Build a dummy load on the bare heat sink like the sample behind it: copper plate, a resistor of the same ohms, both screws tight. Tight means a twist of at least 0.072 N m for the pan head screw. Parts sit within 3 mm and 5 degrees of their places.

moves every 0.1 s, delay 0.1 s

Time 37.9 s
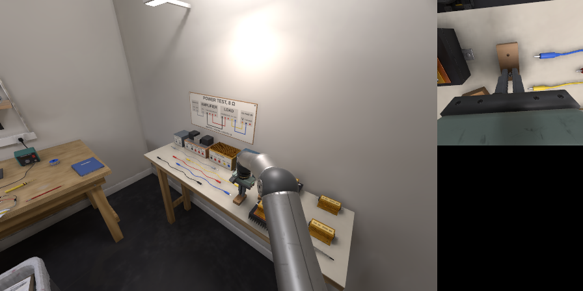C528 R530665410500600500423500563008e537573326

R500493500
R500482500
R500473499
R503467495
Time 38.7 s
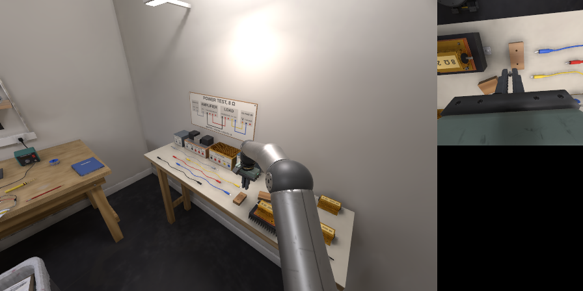C528 R534646402500600500423500563008e540559316

R522495457
R525499454
R525499454
R524500455
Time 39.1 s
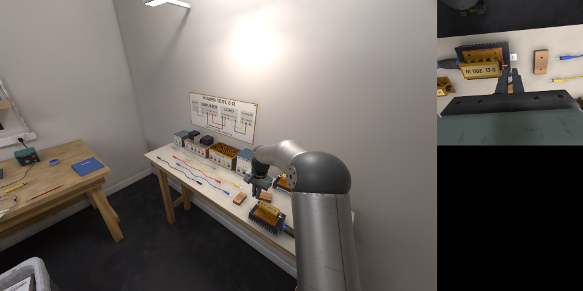C528 R545644382500600500423500563008e545545301

R522501458
R520505465
R516509473
R512513482
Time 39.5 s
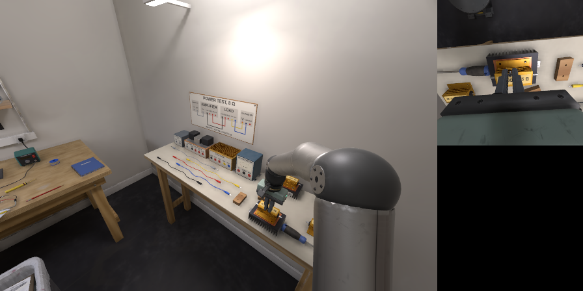C528 R554647367500600500423500563008e547539291

R509515488
R506516495
R503515499
R501512501
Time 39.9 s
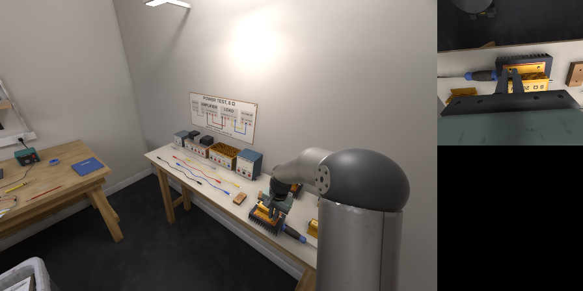C528 R556653364500600500423500563008e549540292

R501507501
hold
R500501500
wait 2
R500502501
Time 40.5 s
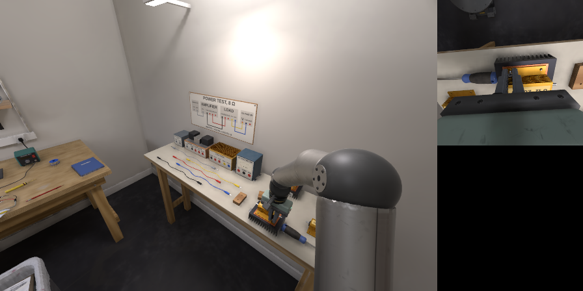C528 R557655364500600500423500563008e549540293

R500504501
R500505500
R500506500
R500505500
